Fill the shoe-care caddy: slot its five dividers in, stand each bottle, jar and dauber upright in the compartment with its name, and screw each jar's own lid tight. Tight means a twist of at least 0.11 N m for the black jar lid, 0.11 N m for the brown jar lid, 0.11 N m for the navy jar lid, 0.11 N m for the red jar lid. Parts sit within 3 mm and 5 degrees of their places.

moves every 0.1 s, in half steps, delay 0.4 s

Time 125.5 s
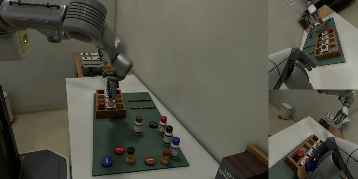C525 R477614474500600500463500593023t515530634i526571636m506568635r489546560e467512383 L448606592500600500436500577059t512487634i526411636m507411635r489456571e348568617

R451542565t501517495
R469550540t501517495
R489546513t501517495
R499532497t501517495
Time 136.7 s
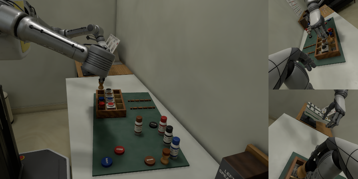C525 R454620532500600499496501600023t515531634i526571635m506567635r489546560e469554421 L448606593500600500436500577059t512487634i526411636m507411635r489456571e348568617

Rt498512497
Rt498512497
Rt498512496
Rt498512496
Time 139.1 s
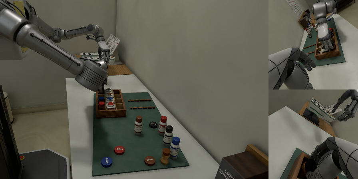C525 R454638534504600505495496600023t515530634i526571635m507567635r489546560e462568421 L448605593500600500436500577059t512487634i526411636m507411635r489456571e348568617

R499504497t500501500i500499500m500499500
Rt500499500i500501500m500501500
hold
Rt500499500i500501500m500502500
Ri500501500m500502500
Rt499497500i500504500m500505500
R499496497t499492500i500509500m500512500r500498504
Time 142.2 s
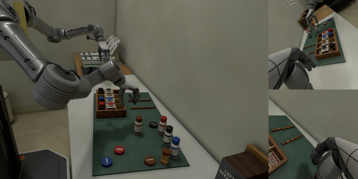C525 R505620459502600500593498537051t513517634i526584635m507584635r489544571e447557366 L448605592500600500436500577059t512487634i526411636m507411635r489456571e348568617

R561500407500546500500e501496498
R561498407498542499500e504494501
R563498408498536499500
R563498408500532500500
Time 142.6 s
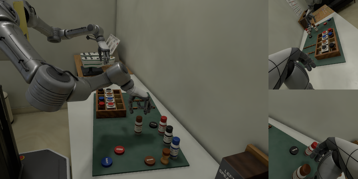C525 R518620439501600500600499498051t513517634i526584635m507584635r489544571e445556363 L448605592500600500436500577059t512487634i526411636m507411635r489456571e348568617

R561500405500530500500
R561502405500526500500
R556512416499522497500e512498513
R542538434499516497500
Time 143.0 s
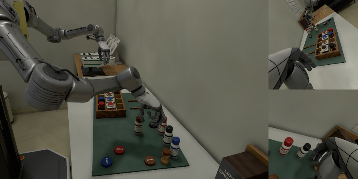C525 R531620420500600500595500470051t513517634i526584635m507584635r489544571e445554363 L448605592500600500436500577059t512487634i526411636m507411635r489456571e348568617

R528554457498510499500
R513556481
R501540496
R497520503
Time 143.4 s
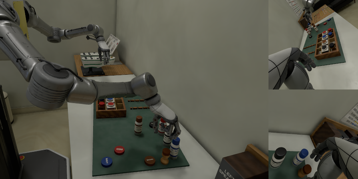C525 R543622401500600500589500453051t513517634i526584635m507584635r489544571e447554364 L448605592500600500436500577059t512487634i526411636m507411635r489456571e348568617

R497504503
R497500501501500498500
R497500501
hold
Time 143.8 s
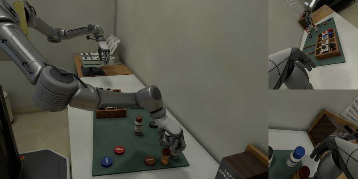C525 R546632397499600500587501451051t513517634i526584635m507584635r489544571e447559368 L448605592500600500436500577059t512487634i526411636m507411635r489456571e348568617

hold
hold
R497498503
hold
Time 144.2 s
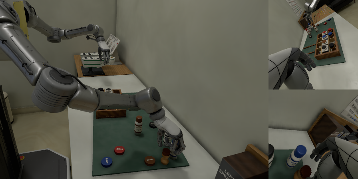C525 R546633398500600500587500451051t513517634i526584635m507584635r489544571e447559368 L448605592500600500436500577059t512487634i526411636m507411635r489456571e348568617

hold
hold
R494504500t500503500i500497500m499498500
R491512501t501505500i500495500m499496500
R493522502
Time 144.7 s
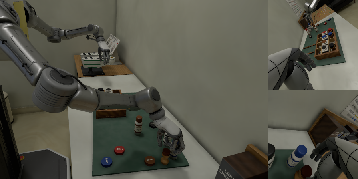C525 R546633398500600500587500451051t513517634i526584635m507584635r489544571e447559368 L448605592500600500436500577059t512487634i526411636m507411635r489456571e348568617

R496528501t501504500i500496500m500496500
R496524499t501504500i500496500m500496500
R498516499i500496500m500496500
R498508499t501503500i500496500m500496500
Rt501503500i500496500m500496500
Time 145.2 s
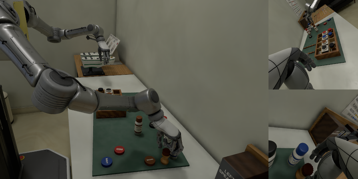C525 R545636398500600500587500451042t514522634i526580635m506581635r489544571e447562369 L448605592500600500436500577059t512487634i526411636m507411635r489456571e348568617

Rt501503500i500496500m500496500
Rt501503500i500496500m500496500
Rt501503500i500496500m500496500
Rt500499500i500501500m500496500
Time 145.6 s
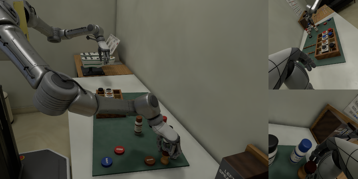C525 R545640398500600500587500451033t514526634i526575635m506576635r489544571e446563370 L448605592500600500436500577059t512487634i526411636m507411635r489456571e348568617

Rm500496500
R498496499m500496501
R497482501m500496500
R497462501t500502500m501500500
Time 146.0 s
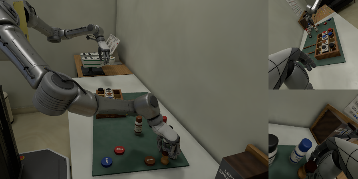C525 R545640398500600500587500451027t515528634i526571635m506571635r489544571e446563370 L448605592500600500436500577059t512487634i526411636m507411635r489456571e348568617

R495436502t501507499i499497500m500499499r500500499e508466484
R490418509t501509498i499495499m500498498r500500497e507458479
R477408528500492500500t501509498i499495499m500496498r500500497e503454473
R462414546499484502500t500499501i500499500m500498501r500500501e499458474
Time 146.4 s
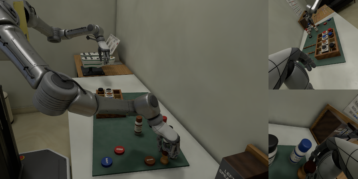C525 R545638398500600500587500451027t515526634i526573635m506566635r489544571e446562368 L448605592500600500436500577059t512487634i526411636m507411635r489456571e348568617

R450426563499478502500t500499502i501498501m500498502e497464478
R442440573499476502500t500499502m500498502
R437454582501472503500t500503500i500496500m500495500
R449470567501476503500t501505500i500495500m500494500
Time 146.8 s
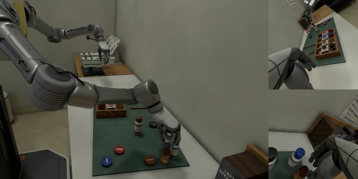C525 R543624401501600500588499453015t516535632i525568634m507564633r489544569e446555364 L448605592500600500436500577059t512487634i526411636m507411635r489456571e348568617

R473488535t501505500i500495500m500494500
Rt501504500i500495500m500496500
R498500499t501504500i500495500
Rt501504500i500495500
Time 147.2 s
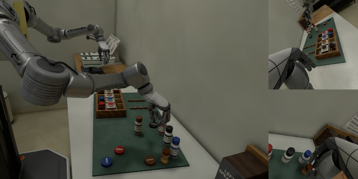C525 R531610417501600500596499470012t516535634i526565635m507560636r489544571e445548359 L448605592500600500436500577059t512487634i526411636m507411635r489456571e348568617

R498498499t500501500i499500500m500506500
R506502489500502500500t499496500i500506500m500509500
R518508474500504500500t499492500i500510500m500512500
R531518454500510500500t498490500i500511500m500511500
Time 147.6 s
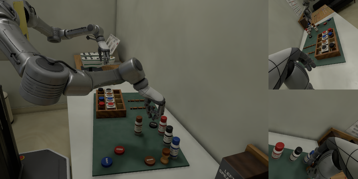C525 R529610419500600500596500473001t517540634i526560636m507555636r489544571e445549359 L448605592500600500436500577059t512487634i526411636m507411635r489456571e348568617

R543526439500518500500t498489500i500511500m500511500
R551536429501524498500t498489500i500511500m500511500
R553544430501526498500t498489500i500511500m500511500
R539560444499522497500t498490500i500510500m500510500e515528531
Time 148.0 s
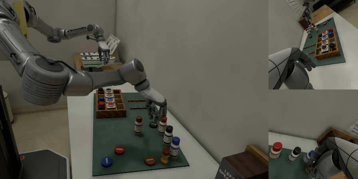C525 R531611417500600500596500472010t516538634i526563635m507564635r489544571e445549359 L448605592500600500436500577059t512487634i526411636m507411635r489456571e348568617

R526570463499516497500e511536534
R514564479
R503548492
R498526499
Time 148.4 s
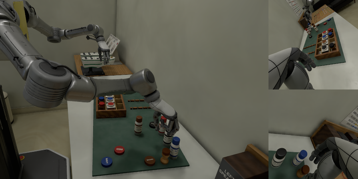C525 R542620402499600501590501456041t514522634i525579635m507580635r489544571e447553363 L448605592500600500436500577059t512487634i526411636m507411635r489456571e348568617

hold
hold
hold
R497506501t501505500i500497500m500497500
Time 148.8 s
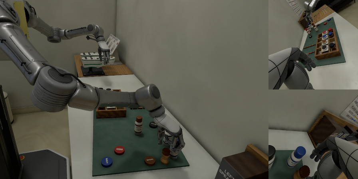C525 R545631398500600500587500452050t513518634i526584635m507584635r489544571e447558367 L448605592500600500436500577059t512487634i526411636m507411635r489456571e348568617

R497516501t501508500i500495500m500495500
R497526501i500495500m500495500
R498528499t501505500i500495500m500495500
R496524499t501504500i500495500m500495500
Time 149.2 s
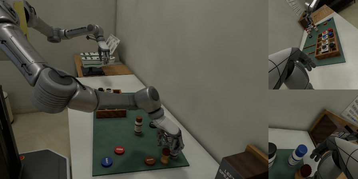C525 R545633398500600500587500452050t513518634i526584635m507584635r489544571e447559367 L448605592500600500436500577059t512487634i526411636m507411635r489456571e348568617

R498516499t501504500i500495500m500495500
R497508501t501504500i500495500m500495500
R497502501t501505500i500495500m500495500
Rt500502500i500495500m500495500
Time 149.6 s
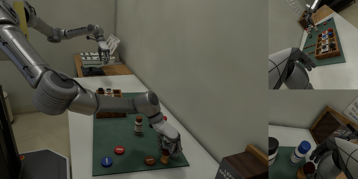C525 R545638398500600500587500452036t514526634i526577635m507578635r489544571e446562369 L448605592500600500436500577059t512487634i526411636m507411635r489456571e348568617

Rt500499500i500499500m500495500
Rt500502500i500498500m500499500
Rt501511498i499496499m500498499
Rt502518495i499492498m500495497r500500497
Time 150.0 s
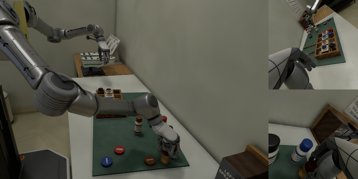C525 R545640399500600500587500452026t515529635i526572636m507571635r489544571e446564370 L448605592500600500436500577059t512487634i526411636m507411635r489456571e348568617

Rt502522493i499489497m500492496
Rt502520494r500500497
Rt502519494m499491496r500500497
Rt502518495r500500497
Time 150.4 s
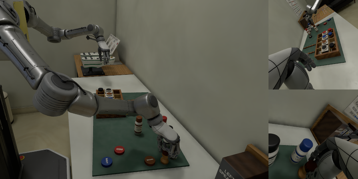C525 R545640399500600500587500452024t515531635i526571636m507570635r489544570e446564370 L448605592500600500436500577059t512487634i526411636m507411635r489456571e348568617

R498496499t502518495r500500497
R498480499t502518494m500492497r500501497
R497460501t502519494r500501497
R494430504t502519494i497489496r500501497e509462482
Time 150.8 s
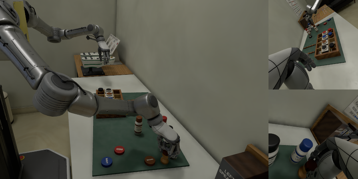C525 R545640399500600500587500452023t515532634i527571636m506570635r489544566e446564370 L448605592500600500436500577059t512487634i526411636m507411635r489456571e348568617

R489410513500498500500t501518494r500501498
R473402533499490502500t501518494
R457412555499482502500t501518495r500501499
R445426572501476503500t501518495
